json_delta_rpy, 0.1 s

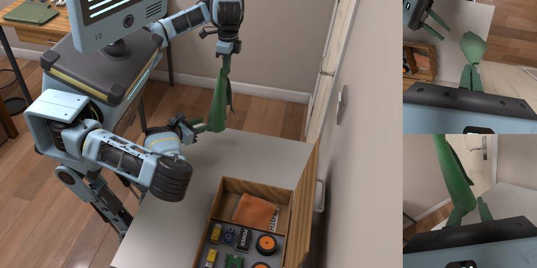R 345 90 191, 55 80 -23, 83 -56 0, 34. L 397 208 356, 1 -5 -100, 7 100 -5, 2. Base. Camera 642 -878 1096, -22 69 -69, 96 29 -2

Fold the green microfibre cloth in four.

{"left": {"rotation": {"roll": -0.1, "pitch": 0.2, "yaw": 1.5}, "grip": 0.00}}
